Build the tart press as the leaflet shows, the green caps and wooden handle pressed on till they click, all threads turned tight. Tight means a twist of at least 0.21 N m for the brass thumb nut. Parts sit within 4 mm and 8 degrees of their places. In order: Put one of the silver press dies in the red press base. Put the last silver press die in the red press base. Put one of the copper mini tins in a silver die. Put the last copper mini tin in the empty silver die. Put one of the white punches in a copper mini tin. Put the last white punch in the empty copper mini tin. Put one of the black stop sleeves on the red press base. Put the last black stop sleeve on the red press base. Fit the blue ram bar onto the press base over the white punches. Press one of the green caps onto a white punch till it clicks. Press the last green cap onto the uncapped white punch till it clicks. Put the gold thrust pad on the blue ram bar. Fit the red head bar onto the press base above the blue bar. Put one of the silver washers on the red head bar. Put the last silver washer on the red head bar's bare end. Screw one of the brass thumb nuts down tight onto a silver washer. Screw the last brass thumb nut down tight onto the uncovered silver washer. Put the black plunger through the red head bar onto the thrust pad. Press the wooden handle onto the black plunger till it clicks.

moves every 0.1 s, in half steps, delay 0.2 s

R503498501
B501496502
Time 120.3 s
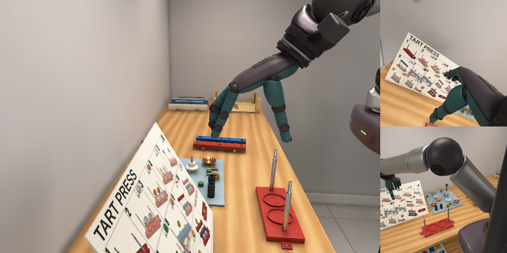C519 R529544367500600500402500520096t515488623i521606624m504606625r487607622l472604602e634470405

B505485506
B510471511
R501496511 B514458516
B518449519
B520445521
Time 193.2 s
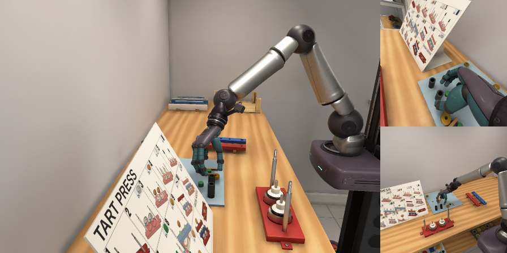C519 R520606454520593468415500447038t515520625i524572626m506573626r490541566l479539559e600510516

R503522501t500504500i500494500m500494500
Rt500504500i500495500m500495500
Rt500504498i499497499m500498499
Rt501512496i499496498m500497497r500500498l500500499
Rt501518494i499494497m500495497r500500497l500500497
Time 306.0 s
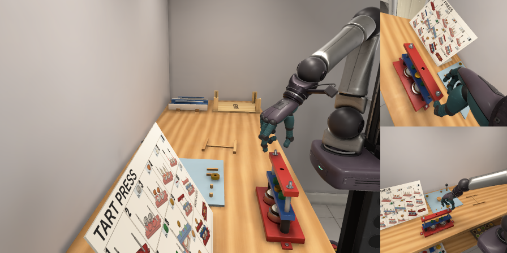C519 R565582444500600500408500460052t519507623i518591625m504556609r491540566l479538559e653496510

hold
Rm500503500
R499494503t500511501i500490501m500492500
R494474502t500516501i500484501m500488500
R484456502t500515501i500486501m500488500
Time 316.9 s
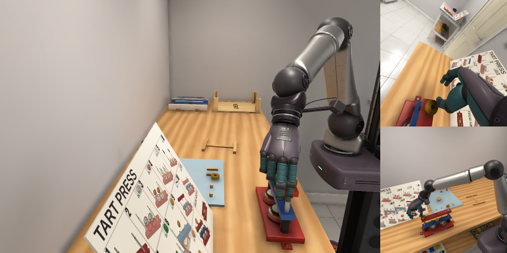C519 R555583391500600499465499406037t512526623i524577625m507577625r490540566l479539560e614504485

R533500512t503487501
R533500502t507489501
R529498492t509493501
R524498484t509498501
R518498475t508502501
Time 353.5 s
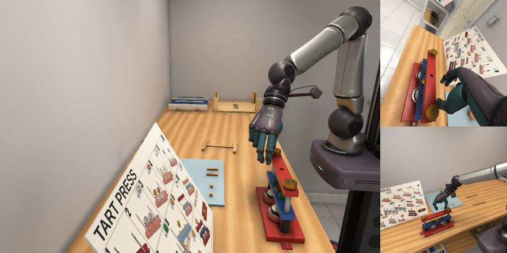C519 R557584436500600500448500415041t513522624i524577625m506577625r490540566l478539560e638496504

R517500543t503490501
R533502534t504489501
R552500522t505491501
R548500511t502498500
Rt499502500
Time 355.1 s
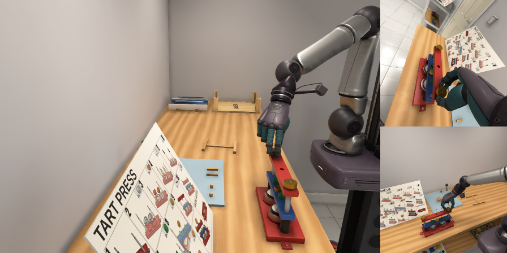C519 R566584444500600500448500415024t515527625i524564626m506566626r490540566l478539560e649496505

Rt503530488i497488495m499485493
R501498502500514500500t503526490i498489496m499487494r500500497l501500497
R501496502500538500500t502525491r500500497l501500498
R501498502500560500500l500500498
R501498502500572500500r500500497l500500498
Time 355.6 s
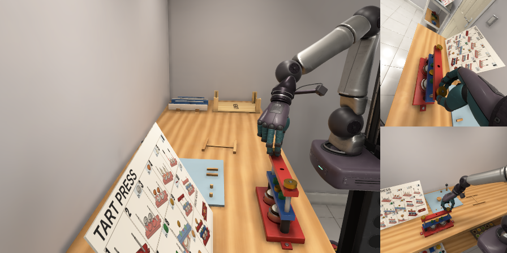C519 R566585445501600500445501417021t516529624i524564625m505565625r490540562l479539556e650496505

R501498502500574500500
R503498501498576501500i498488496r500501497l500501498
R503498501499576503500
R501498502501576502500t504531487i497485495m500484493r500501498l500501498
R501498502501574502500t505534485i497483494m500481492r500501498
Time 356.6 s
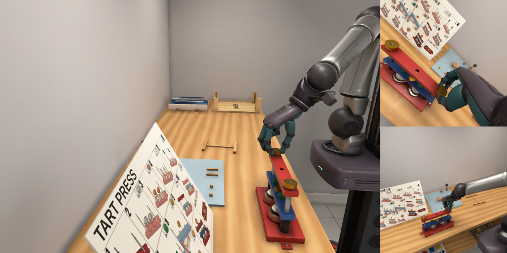C519 R566585444501600500400501498020t514530624i524564625m505565625r490541556l478541551e652496504

R502496504501576502500
R502496504500576500500e384518491
R502496504500576500500
R502496504500576500500t507534484
R502496506502574499500
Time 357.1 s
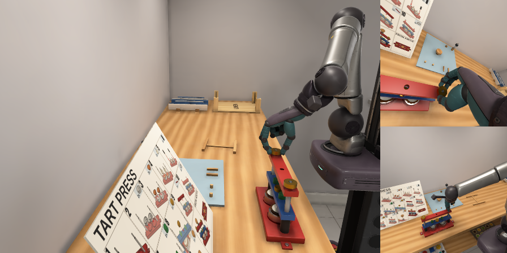C519 R566585444500600500415500553020t513530624i525563625m506565625r490543556l478542551e626498504

R504496505502566499500
R504496505502546499500t511534484
hold
Rt514534484m499482492
hold
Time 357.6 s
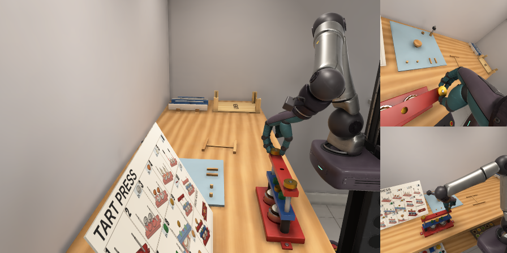C519 R566585444500600500444500583019t510530623i524563625m506564625r490543556l478542551e615501499

hold
R503496503498522501500
R503496503498544501500t515535484i496482493
R503498501500560500500e453522476
R501498502500564500500
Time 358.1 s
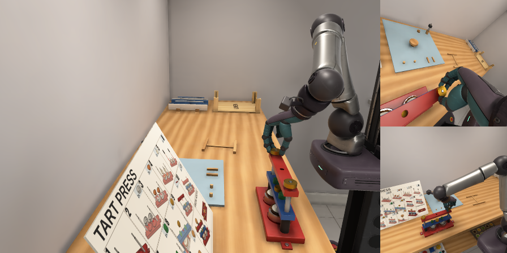C519 R566585445500600500451500587019t510530623i524563625m505563625r490543556l478542551e613503498

R501498502500548500500
hold
Rt517536483
R503498501500498500500
Rt518536483i497481492m501484493
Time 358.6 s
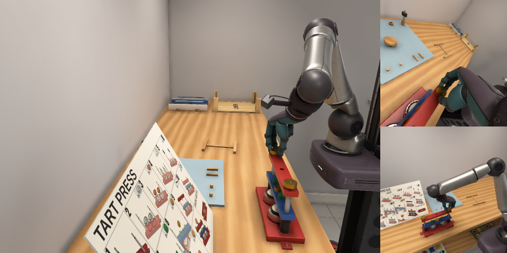C519 R566585445500600500481499598019t509530623i524563625m505564625r490543556l478542551e607505494

R501498502
hold
hold
Rt513526490i496485495m499489495
R498496501t504508498i499496499m500497499
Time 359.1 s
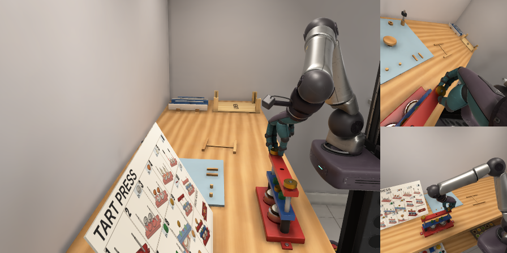C519 R566585445500600501479499598019t512530624i525564625m506563624r490543556l478542551e608505494

R498492501t500499500i500501500m500501500
R498486501t500497500i500503500m500503500
R496472502t502494500i500505500m500505500
R493458505498498501500t504482500i500519500m500518500r500499502l500499501
R476446516500492500500t504478500i499520500m500522500r500498506l501498505
R454442530500486500500t503485500m500515500r500499505l500498504
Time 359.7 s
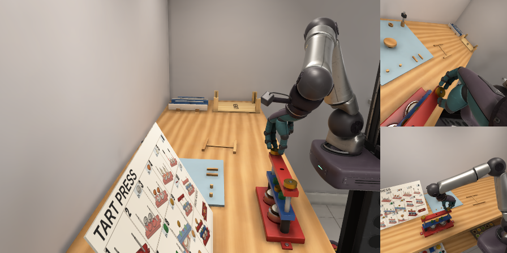C519 R565581445500600500480499598037t512520624i525572625m506572625r490542556l478541551e609505495

R424456546500478500500t501495500r500499503l501498504
R399476559500472500500r500498503l501499503e497500534
R385498567500468500500r500498503e485504536
R378510571500466500500r500499503e478508537
R378516571499464503500l500500502e476510536
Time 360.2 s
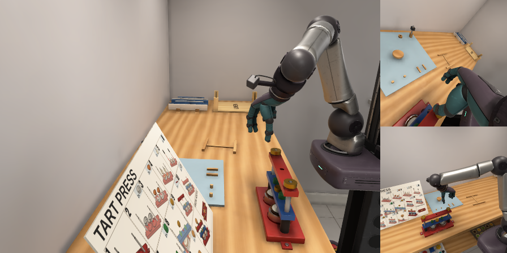C519 R552574452500600500467500595066t515506624i524587625m506587625r490540563l479539557e611503499

R378518571499464503500
R378520571499464503500r500501501
R376520572501464502500r500501501
R376520572501466502500
R375518570500466500500e452532537
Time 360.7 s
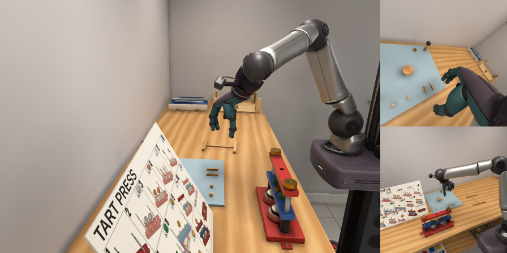C519 R524577467500600500443500582065t515507624i524587625m506587625r490540565l479539559e604507507

R375518570498466501500e448538541
R375520570499464503500e446542542
R378520571499464503500e443548540
R378520571499464503500e440554539
R378520571499466503500e437562536
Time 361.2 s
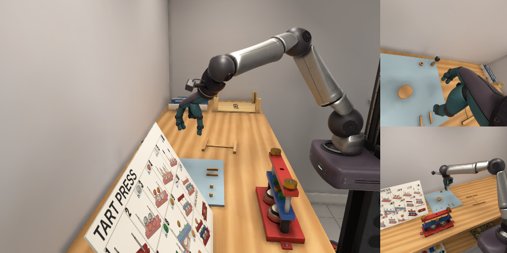C519 R501581480501600500426501568065t515507624i524587625m506587625r490540566l479539559e596512513

R377520570499466503500e434570533
R378522567499466503500
R384524565499468503500
R400532558499472503500
R419536546501476502500
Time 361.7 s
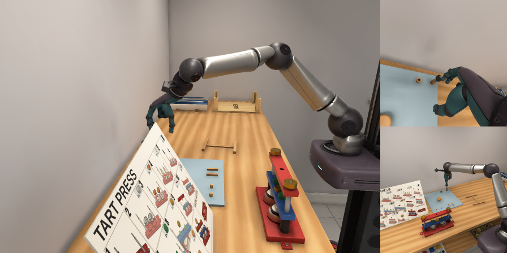C519 R475585494501600500412501548065t515507624i524587625m506587625r490540566l479539559e583525520

R444540532501484502500
R466538518500490500500
R485526510
hold
hold
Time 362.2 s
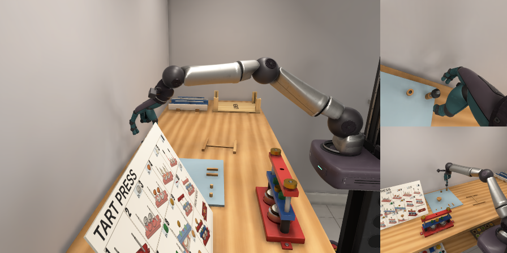C519 R461593502501600500406501535065t515507624i524587625m506587625r490540566l479539559e573539522

hold
hold
R503518501t500513500i500487500m500488500
R503536501501498502500
R503546501t500512500i500488500m500488500
R503542501t500510500i500488500m500488500
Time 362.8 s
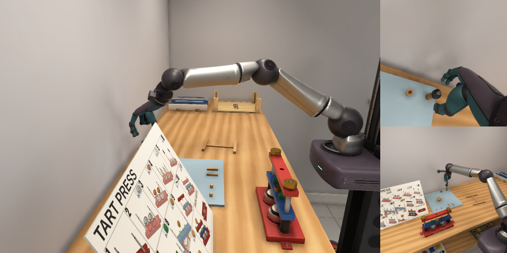C519 R461595502501600500406501535052t515513624i524580625m506580625r490540566l479539559e573539522

R503526501t500509500i500489500m500488500
Rt500509500i500488500m500488500
Rt500510500i500495500m500495500
R503500501t501500500i499500500m500499500
Rt501508498i499497499m500496498r500500499l500501499
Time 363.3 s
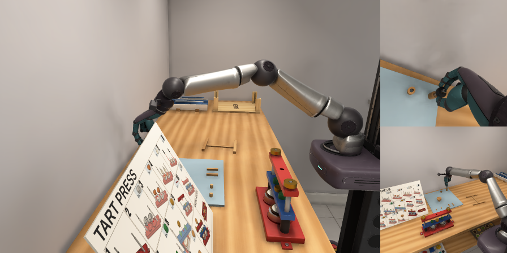C519 R461602502500600500406500534022t515526625i524563626m506563626r490540566l479539559e572540523

Rt502515495i498492497m500492496r500500497l501501498
Rt502521493i498489496m500490495l501501497
Rr500500497
Rt502521493i499488497m500489496r500500497l500500498
Rl500500498
Rr500500497l500500498
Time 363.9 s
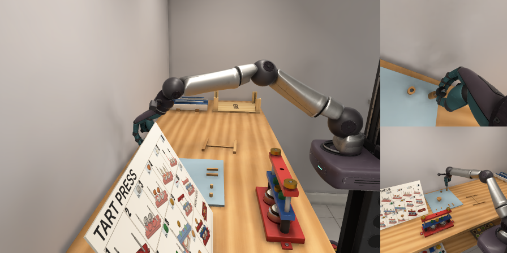C519 R461602502500600500406500534020t515528624i523563625m506562625r490540563l479540556e572541523

R504500498
Rr500501497l500501498e498508505
hold
R503500501
R503490501r500501499l500501498
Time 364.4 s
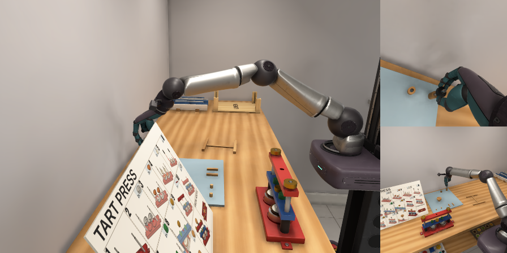C519 R461602502500600500406500534020t515528624i525562626m507562625r490540559l478540554e572540523

R503474501
R503456501
R503444501r500501499
R507436497
R517428489498498501500
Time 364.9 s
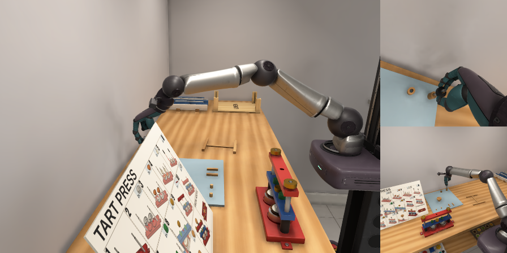C519 R461598502500600500406500534020t515528624i525562626m507562625r490542557l478542551e573540523

R536424472500492500500
R563426453500486500500
R588438434500478500500e558430520
R605450423500474500500e568426524
R612462415499472498500e569432521
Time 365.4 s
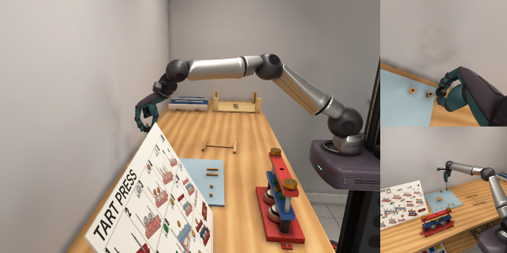C519 R466585498500600500405500531020t515528624i525562626m507562625r490542556l478542551e577533523

R615470412499472498500e570436513
R617474411499472498500e568440507
R617474411500472500500e568446503
R617474411500472500500e566450499
R617474411500472500500e563456496
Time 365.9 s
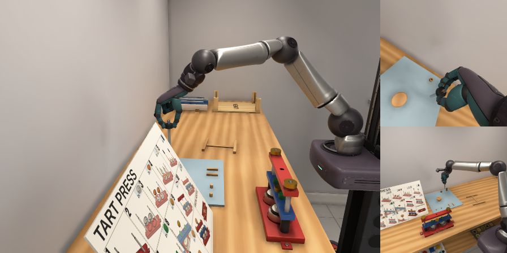C519 R490577479500600500401500511020t515528624i525562626m507562625r490542556l478542551e594516526

R617474411499472498500
R617474411499472498500
R617472411499472498500
R617472411499472498500e554470489
R617472411499472498500e551474488
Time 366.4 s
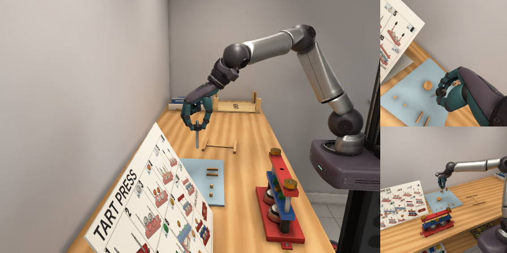C519 R513572461500600500400500491020t515528624i525562626m507562625r490542556l478542551e608507525

R615474412500472500500e547478487
R617474411500472500500e545480484
R617474411500472500500e541482483
R615474412499472498500
R612476413499472498500
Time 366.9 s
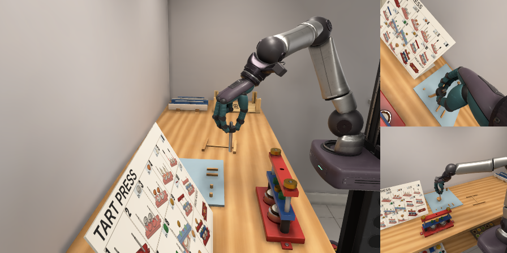C519 R535567444500600500404500473020t515528624i525562626m507562625r490542556l478542551e616503522

R606484420499474498500
R594494429500478500500
R573508446500482500500e507496486
R550522464500488500500e499498492
R529524482
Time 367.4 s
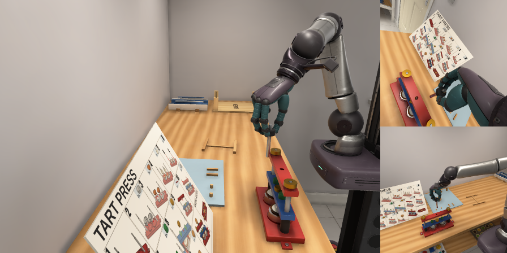C519 R558563425500600500411500455020t515528624i525562626m507562625r490542556l478542551e623500517

R514516492497496499500
hold
hold
hold
hold
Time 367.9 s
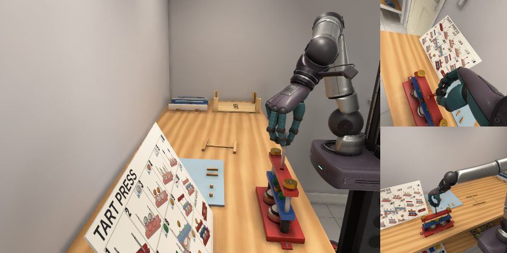C519 R563567421501600500413500450020t515528624i525562626m507562625r490542556l478542551e623500517

hold
hold
R502496504
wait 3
Rt503521494i497488496r499501499
hold
hold
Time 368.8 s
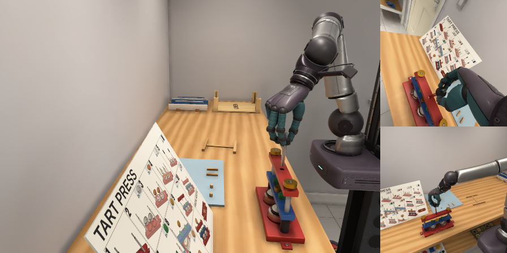C519 R563567421501600499413500450020t515528624i525562626m507562625r490542556l478542551e623500517

R502502506499500503500
R503506507495500504500
R505512507495500504500
R504514505
R503514503
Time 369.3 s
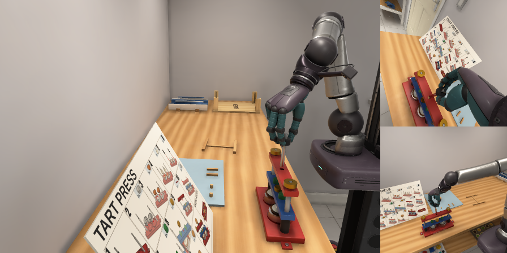C519 R563567422499600498413499450020t516527624i524562626m507562625r489543556l478542551e624499518

R502514504
R503512503
R503508503
hold
hold
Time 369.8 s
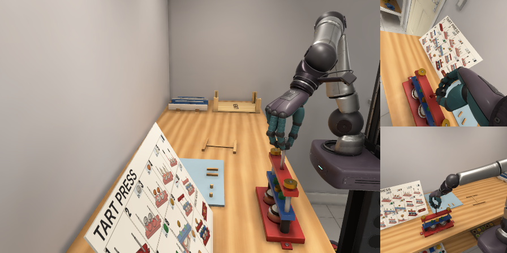C519 R563570422499600497413498450020t516527624i524562626m507562625r489543556l478542551e625499517

hold
R501502502
R501516502
R501532502
R501546502
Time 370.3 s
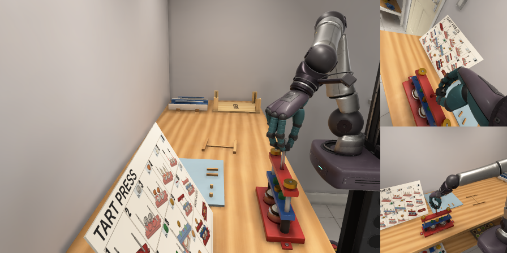C519 R563571422499600497413498450020t516527624i524562626m507562625r489543556l478542551e625499517

R501550502
R503546501
R503536503
R503522503
hold
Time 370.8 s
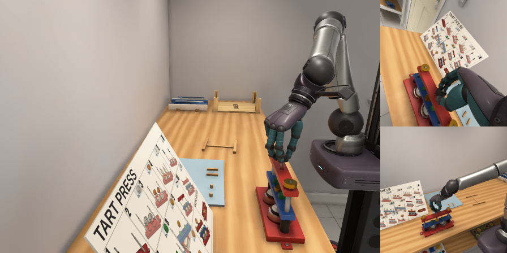C519 R563580422499600497413498450020t516527624i524562626m507562625r489543556l478542551e623499514

hold
hold
R501498502t501516495i499491497m499493497
R501496502t500506499i500497499m500497499
R501492502t500499500i500501500m500501500
R501488502t500497500i499503500m500503500
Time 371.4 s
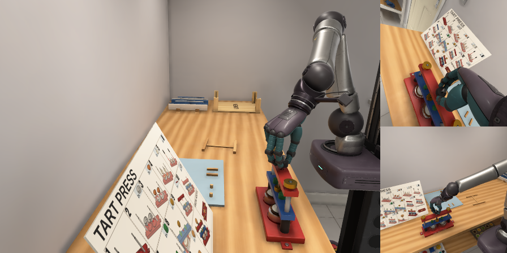C519 R563582422499600497413498450020t515527624i524562626m506562625r489543556l478542551e623499514

R502474504t500496500i499505500m500505500
R500460504t500485499i500518499m500518499r500498504l501499504e507500512
R487446510t500475500i500527500m500527500r500499504l500499503e502502521
R468444522t500476500i500527500m500527500r500498507l501498506e489506526
R439468536l500500503e470514532
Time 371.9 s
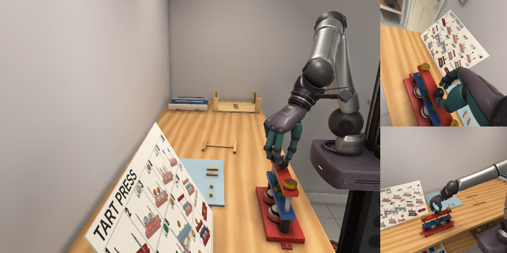C519 R563579422499600497413497450035t515520625i524570626m506570625r490542557l478541552e624499515

R415498552502498499500r500500503l500500503e449522534
R399526560t500499500r500500502l500500502e434530535
R394540563r500500502e428536536
R392546563500498500500
R392548563r500500502l501500501
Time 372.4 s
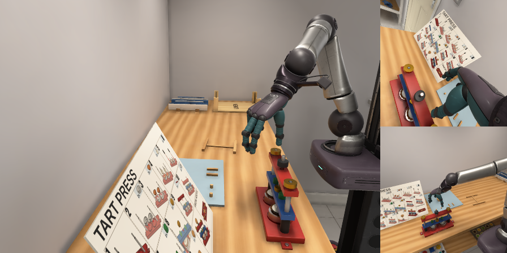C519 R550574429499600498414498450086t515496625i524597626m507597625r490541564l478540558e617502521

R393550565500498500500
R392548563503498501500
R392548563l500499501e429558531
R392548563503498501500
R393548565
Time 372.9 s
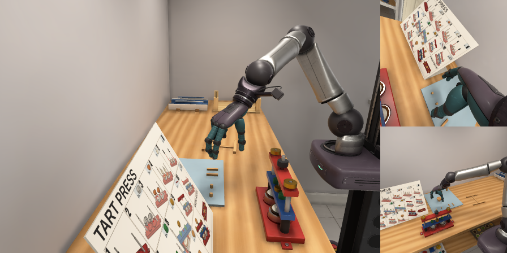C519 R528584442500600498414499449086t515497625i524597626m507597625r490540566l479540559e602511528

R394548563500498500500
R398548561
R404548556e441570520
R420550548501498502500e448564515
R438552538e457556511
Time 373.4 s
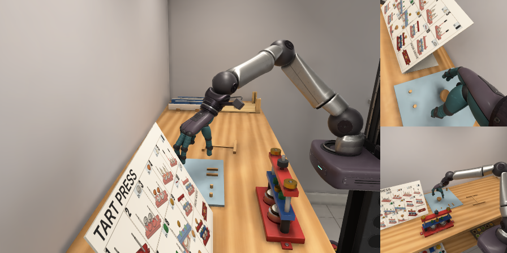C519 R505594454500600499415500447086t515497625i524597626m507597625r490540566l478539560e588525534

R461548527e470540506
R478542515e481528501
R492526507e489516500
R499512503500500500500
hold
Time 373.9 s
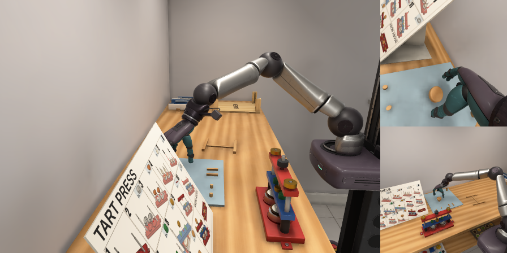C519 R493605462500600500415500447086t515497625i524597626m507597625r490540566l478539560e580535536

hold
hold
R503516501t500511500i500489500m500488500
R503530501
R503540501t500510500i500490500m500488500
R502534499t500510500i500490500m500488500
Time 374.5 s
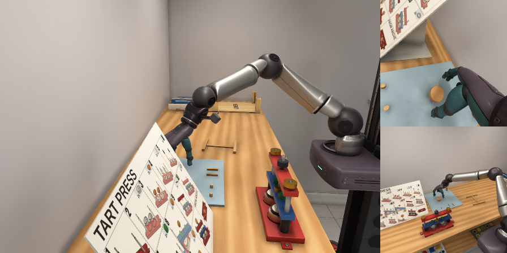C519 R492608462500600500415500447073t515502625i524591626m507590626r490540566l478539560e579536536

R502524499t500510500i500489500m500488500
Rt500509500i500489500m500489500
Rt500509500m500494500
Rt500499499i500498499m500499499
Rt500506499i499497499m500496498r500500498l501501499
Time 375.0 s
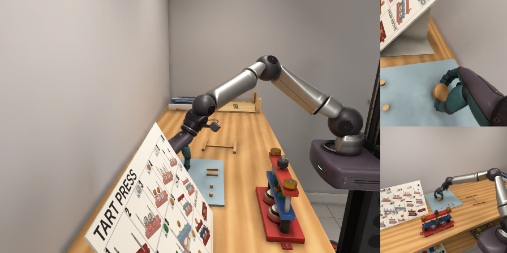C519 R492613462500600500416500446043t515516625i524574626m506574626r490540566l478539560e578538536

Rt501515497i499493498m500492497r500500497l501500497
R506486500t501521496i499491498m499490497l501500497
R512466497r500500497l501500497
R529444486t501521496i499489498m500488497r500500497l501501497
R551430473500502500500m500488497e534452493
R578424458r500500497l500500498e545436488
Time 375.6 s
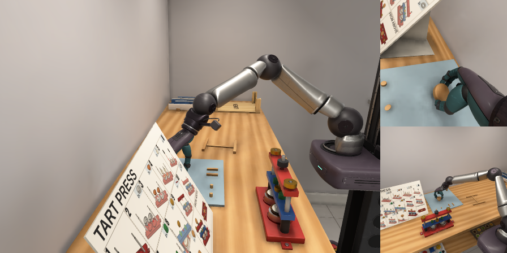C519 R494610461500600500415500447040t515518624i524572625m506572625r490540562l479539556e580535536

R595422448t501515497i499493499m500492498l500500498e555428482
R606424442500502500500r500501497l500500498e562424477
R611426439t501518497i499492499m500491498r500501497l500501498e567426473
R613426439502502499500t501520496i499491498m500490497e568430470
R614426436t501522496i499490498m500488497r500501498l500501499e570436469
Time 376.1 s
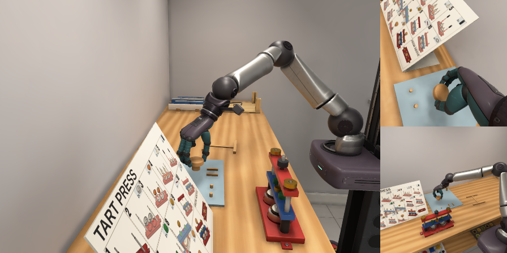C519 R512594450500600500415499448040t515517624i524572625m506572625r490541558l479540552e592521532

R614426436l500501499e571440469
R612426437500502500500r500501499e573446468
R613426439r500502499e573450468
R613426439e573454468
R613428439499502498500e571460469
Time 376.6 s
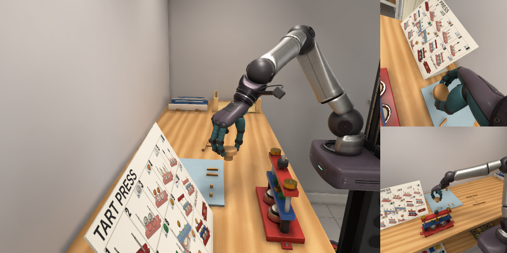C519 R533581439500600500414500449040t515517624i524572625m507572626r490542556l478542551e604510527

R610428440e569464468
R603438445e561470469
R594452451500502500500e553476472
R575476461t501520496i499491498m499489496e540484475
R550504475t501515497i499493499m499491497
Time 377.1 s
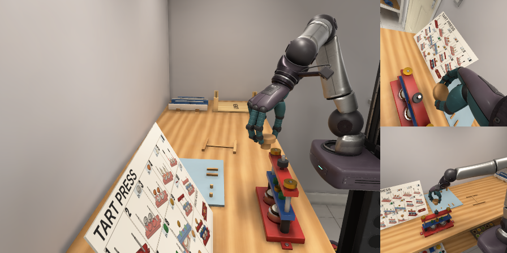C519 R555567426500600500414500450040t515517624i524572625m507572626r490543556l478542551e618501520

R529516486
R514516497499500498500m500492497
R506506500
hold
hold
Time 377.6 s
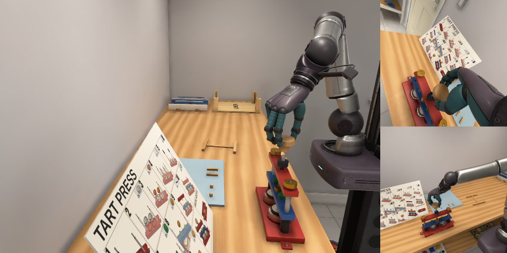C519 R563567421500600500413500450040t515517624i524572626m506572625r490543556l478542551e624499516

hold
R503502503
R506506504
R506512504
R503514503
R503514503
R501512502
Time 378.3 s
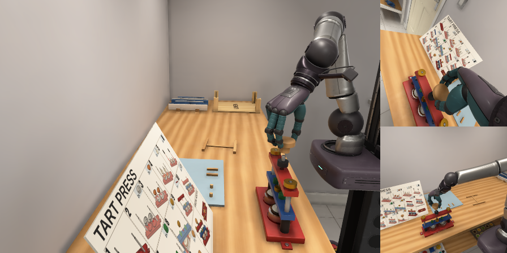C519 R563568421500600500413500450040t515517624i524572626m506572625r490543556l478542551e624499516

R502512504
R501514502
R501514502
R500514500
R498512501
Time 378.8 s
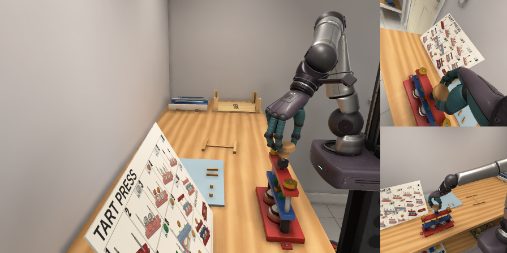C519 R563571422500600500413500450040t515517624i524572626m506572625r490543556l478542551e624499516

R500510500
hold
hold
hold
Rt501521496i499491498m500490497
